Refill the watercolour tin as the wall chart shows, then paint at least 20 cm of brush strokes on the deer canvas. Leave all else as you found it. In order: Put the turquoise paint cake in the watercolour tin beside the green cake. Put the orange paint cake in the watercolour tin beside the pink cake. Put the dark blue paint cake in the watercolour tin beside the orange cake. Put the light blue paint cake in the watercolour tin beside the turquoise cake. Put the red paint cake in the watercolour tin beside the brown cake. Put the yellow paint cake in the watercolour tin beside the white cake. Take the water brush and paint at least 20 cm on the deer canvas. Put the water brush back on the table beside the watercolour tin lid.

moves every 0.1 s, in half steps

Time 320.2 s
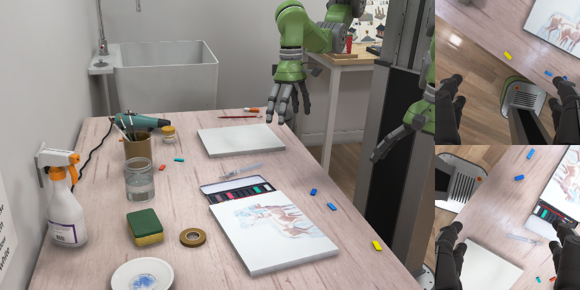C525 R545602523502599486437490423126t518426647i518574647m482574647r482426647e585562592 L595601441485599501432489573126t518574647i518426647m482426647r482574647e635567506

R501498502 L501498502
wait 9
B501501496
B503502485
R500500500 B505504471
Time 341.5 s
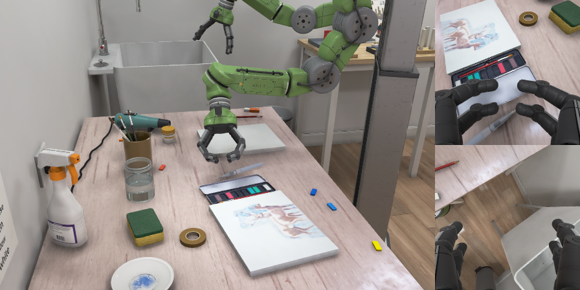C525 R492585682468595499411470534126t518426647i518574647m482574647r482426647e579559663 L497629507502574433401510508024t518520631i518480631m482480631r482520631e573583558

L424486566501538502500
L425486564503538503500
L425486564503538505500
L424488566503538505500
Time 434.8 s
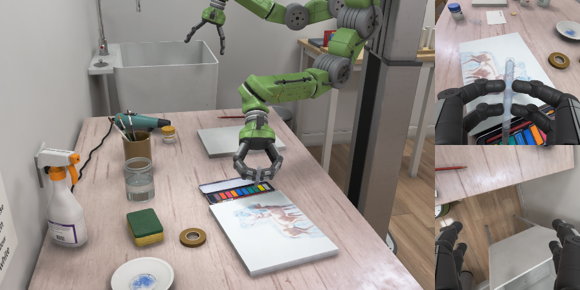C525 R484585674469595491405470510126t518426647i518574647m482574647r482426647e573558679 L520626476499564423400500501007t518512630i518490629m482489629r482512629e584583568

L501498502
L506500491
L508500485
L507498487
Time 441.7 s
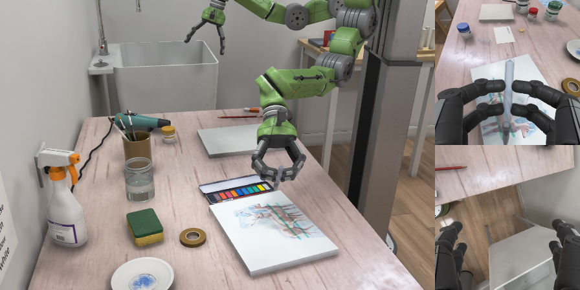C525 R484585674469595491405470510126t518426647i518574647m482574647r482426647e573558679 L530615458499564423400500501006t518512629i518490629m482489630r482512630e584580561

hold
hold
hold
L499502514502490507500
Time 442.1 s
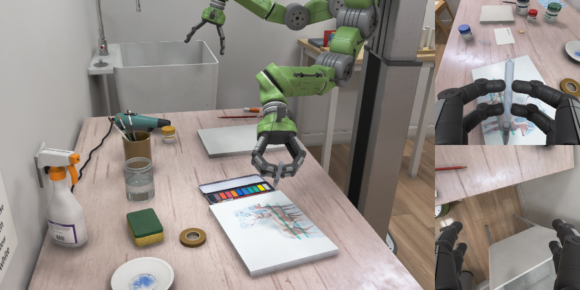C525 R484585674469595491405470510126t518426647i518574647m482574647r482426647e573558679 L530614458500564423400500501006t518512629i518490629m482489630r482512630e584580561

L494504532505476512500
L491506545509466514500
L489508555512458519500
L488510557513454522500
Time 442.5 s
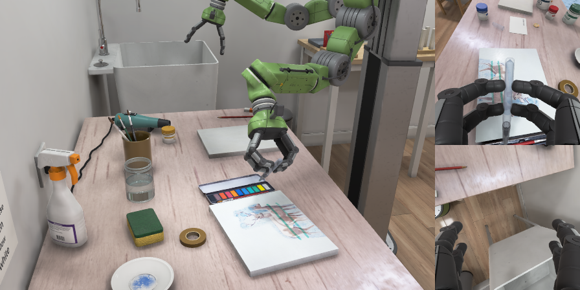C525 R484585674469595491405470510126t518426647i518574647m482574647r482426647e573558679 L528617469511570430405488473006t518512629i518490629m482489630r482512630e581579562

L488510557513452522500
L489512555513452522500
L489510555513452522500
L491512553513452522500
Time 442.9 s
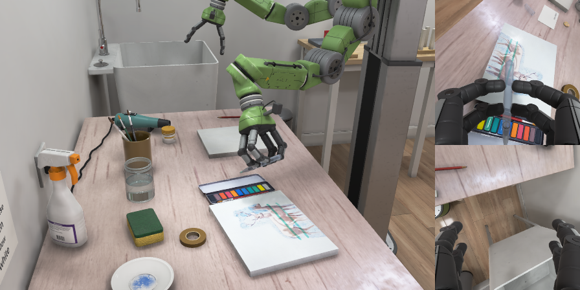C525 R484585674469595491405470510126t518426647i518574647m482574647r482426647e573558679 L525620481522579443424477439006t518512629i518490629m482489630r482512630e576577561

L490512551513450524500
L491514553513452522500
L490514557513452522500
L489518563515452522500
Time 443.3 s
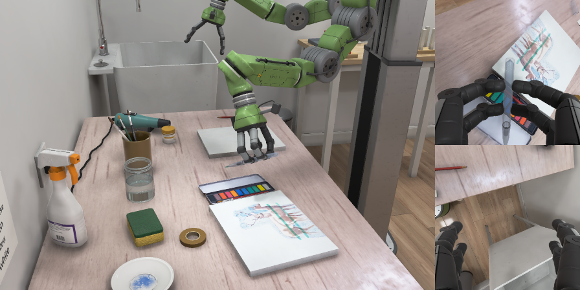C525 R484585674469595491405470510126t518426647i518574647m482574647r482426647e573558679 L523623492526587457451473417006t518512629i518490629m482489630r482512630e572576560

L487520569515452522500
L489522569513452524500
L490524566513454524500
L491526562513454522500
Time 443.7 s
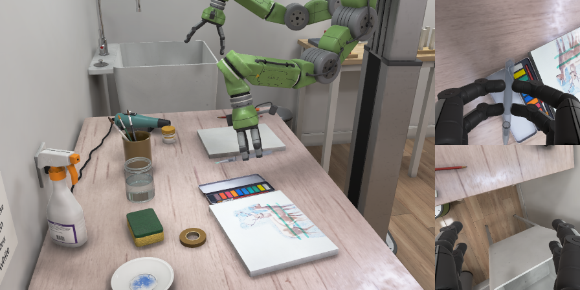C525 R484585674469595491405470510126t518426647i518574647m482574647r482426647e573558679 L520629509521595477494478403006t518512629i518490629m482489630r482512630e573577562

L492526558513452522500
L493526556513452522500
L493526554513454522500
L493526554513454524500
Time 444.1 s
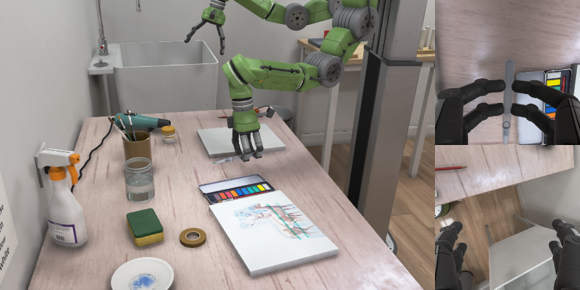C525 R484585674469595491405470510126t518426647i518574647m482574647r482426647e573558679 L517635522510599492531489406006t518512629i518490629m482489630r482512630e577581565

L494524550513456522500
L497522538510466517500
L498520524507476512500t500493496m500513492
L499524514504488507500
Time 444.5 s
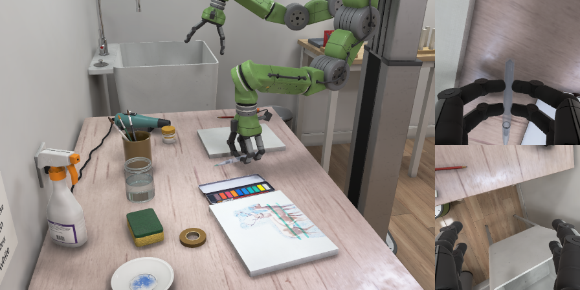C525 R484585674469595491405470510126t518426647i518574647m482574647r482426647e573558679 L516641529500600500553500415006t518512629i518490629m482489630r482512630e582584568

L500526508501496502500
L501528504
L501524502
L502514500
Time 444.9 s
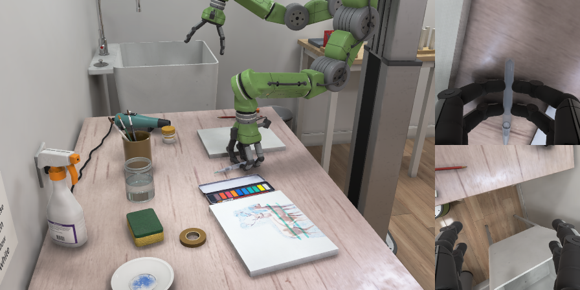C525 R484585674469595491405470510126t518426647i518574647m482574647r482426647e573558679 L516647530500600500554500416006t518512629i518490629m482489630r482512630e583585569

L502504500
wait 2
Lt500495497i500509495m500510494r500490495
Lt500498499i500503498m500504498r500496498
Lt500501500i500499500m500500501r500500501
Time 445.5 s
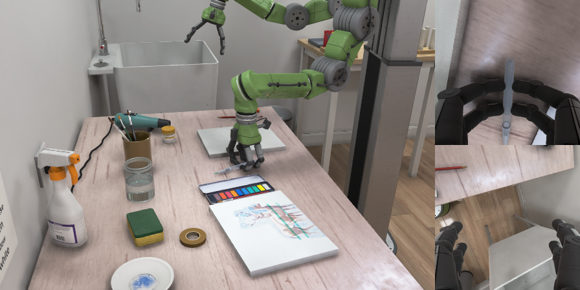C525 R484585674469595491405470510126t518426647i518574647m482574647r482426647e573558679 L516647530500600500554500416007t518513629i518490630m482488630r482512630e583586569

Lt500501500m500499500r500501500
Lt500502500i500499500m500499500r500502500
Lt500502499i500498499m500498499r500502499
Lt500506500i500493500m500494500r500505500
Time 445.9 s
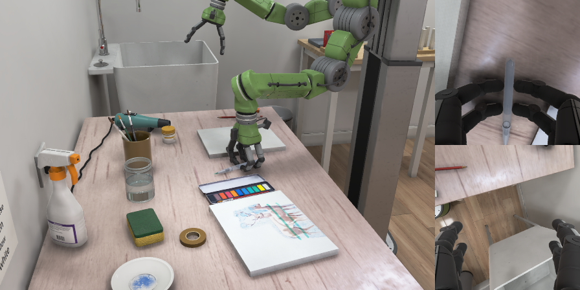C525 R484585674469595491405470510126t518426647i518574647m482574647r482426647e573558679 L516647530500600500554500416012t518515629i518487629m482486630r482515630e583586569

Li500492501m500492500r500507500
Lt500504501i500494501m500494500r500505500
Lr500504501
Lm500499501r500501501
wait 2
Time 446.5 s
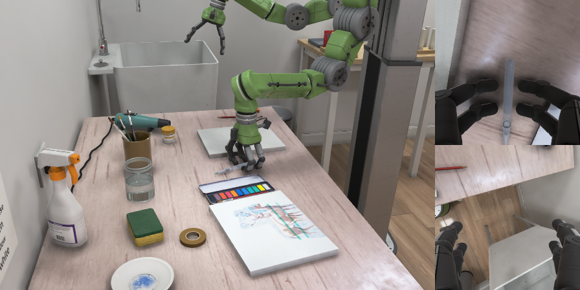C525 R484585674469595491405470510126t518426647i518574647m482574647r482426647e573558679 L516647530500600500554500416024t518520630i518481630m482480630r482520630e583586569

hold
L502478500m500501500
L500456500
L499434498
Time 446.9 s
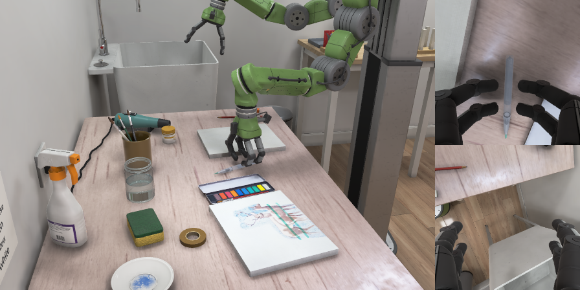C525 R484585674469595491405470510126t518426647i518574647m482574647r482426647e573558679 L516641530500600500554500416024t518520630i518480630m482480631r482520631e583585568

L497420497
L491410496
L487408493
L487412493
